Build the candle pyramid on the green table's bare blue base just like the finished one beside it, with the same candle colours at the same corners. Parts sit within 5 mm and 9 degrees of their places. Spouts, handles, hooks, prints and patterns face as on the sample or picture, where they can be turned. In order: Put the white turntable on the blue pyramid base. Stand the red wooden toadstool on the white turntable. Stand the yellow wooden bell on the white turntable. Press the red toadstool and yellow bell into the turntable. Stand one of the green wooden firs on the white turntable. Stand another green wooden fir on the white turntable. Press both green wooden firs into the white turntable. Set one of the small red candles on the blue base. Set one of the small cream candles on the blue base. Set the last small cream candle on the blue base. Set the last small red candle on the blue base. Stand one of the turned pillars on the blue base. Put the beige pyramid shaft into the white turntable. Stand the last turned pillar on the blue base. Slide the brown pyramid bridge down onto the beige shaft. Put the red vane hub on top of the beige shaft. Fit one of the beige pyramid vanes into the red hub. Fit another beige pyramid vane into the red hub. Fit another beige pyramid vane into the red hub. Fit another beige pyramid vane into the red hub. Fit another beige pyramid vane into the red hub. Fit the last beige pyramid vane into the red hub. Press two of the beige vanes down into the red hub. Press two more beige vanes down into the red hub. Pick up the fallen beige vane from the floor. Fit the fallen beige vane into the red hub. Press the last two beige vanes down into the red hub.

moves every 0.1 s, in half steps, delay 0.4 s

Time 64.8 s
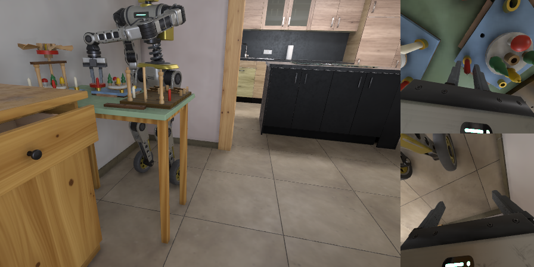C521 R374644715507600504409505541110e367517702 L362544553500600501598500517028e433478549

L580480454492500498500
L597494443491500496500
L602502440491500496503
L603506439489500497500
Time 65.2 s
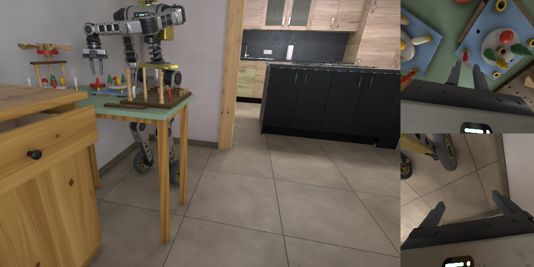C521 R374644715507600504409505541110e367517702 L367535550500600498598500517028e439473545

L605510438489500497500
L606512440489502497500
L605514441491502496500
L597516443491500496500
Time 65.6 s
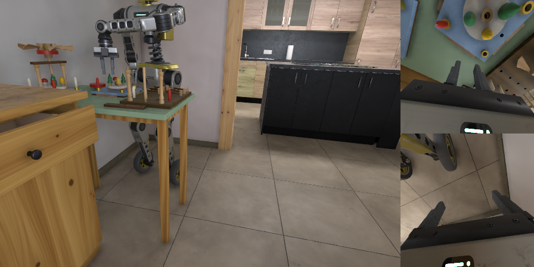C521 R374644714507600504409505541110e367517702 L388534537501600491598500517031e459470540

L585518451492500498500
L561520465495500499500
L537520480495500499500
L517514490
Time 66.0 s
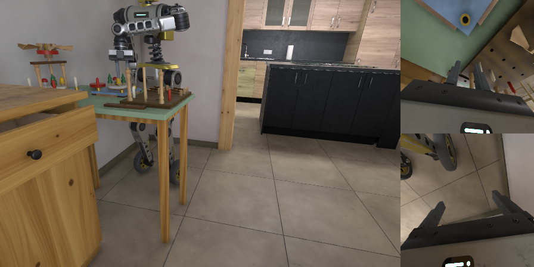C521 R374644714507600504409505541110e367517702 L411537524503599483599500517031e479468540

hold
hold
hold
hold
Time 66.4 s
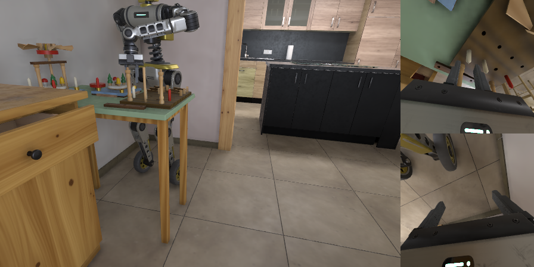C521 R374644714507600504409505541110e367517702 L420541518504598479599500516031e487469542

L498522501
L498544501
L500548500501500502500
L500538500
L500522500
hold
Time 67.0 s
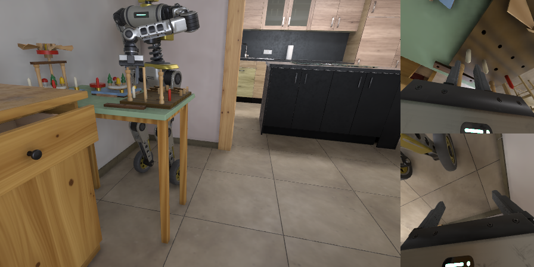C521 R374644715507600504409505541110e367517702 L420545518504598480599500517031e486471543

hold
L502500499500500500469
hold
L500500500
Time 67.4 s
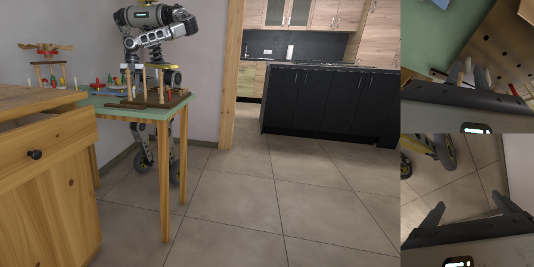C521 R374644714507600504409505541110e367517702 L420551518503598480599500517031e485473543

hold
hold
hold
L500476500
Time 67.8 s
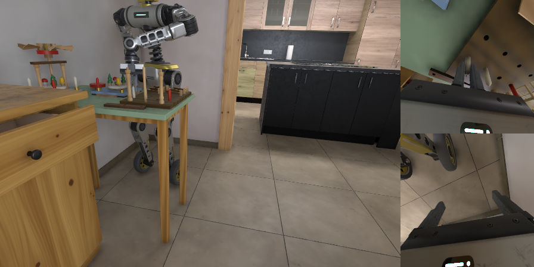C521 R374644714507600504409505541110e367517702 L420551518503598480599500517012e485473543

L498452504
L485436521
L468430543
L450436563
L438448580
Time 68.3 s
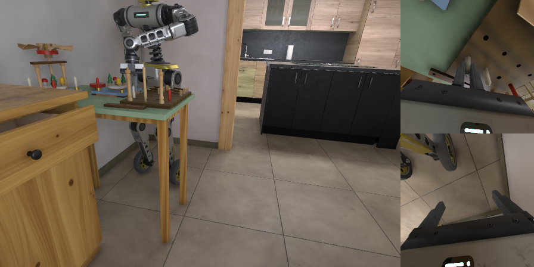C521 R374644714507600504409505541110e367517702 L420548518503598480599500517012e486471543

L434456587
L433462590
L431470591
L431472591
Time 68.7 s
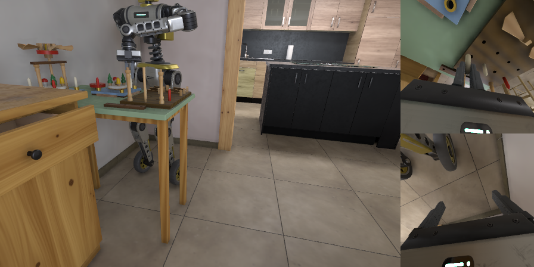C521 R374644715507600504409505541110e367517702 L412534529503598480599500517012e480468540

L431476591
L430480592
L428490593
L430500592503500501500
